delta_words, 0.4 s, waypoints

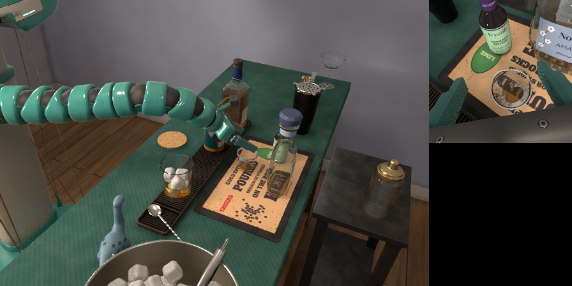R 116 614 899, 75 62 25, 32 0 -95, 89. Camera 722, 2 58 82, 100 -4 0

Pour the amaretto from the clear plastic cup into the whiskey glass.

R right 4 down 16 near 1 close 5
